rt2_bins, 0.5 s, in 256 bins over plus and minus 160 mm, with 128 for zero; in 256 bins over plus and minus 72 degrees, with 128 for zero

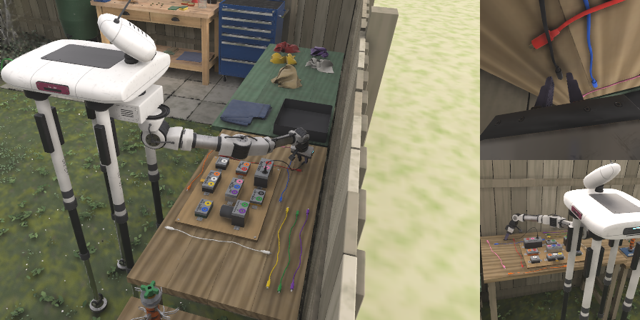R 837 482 831, 11 43 -90, -97 25 0, 26. Base. Camera 922 -1238 1984, -20 80 -57, 96 27 4

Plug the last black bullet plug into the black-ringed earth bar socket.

0 128 129 119 127 128 125 248 128 128 128
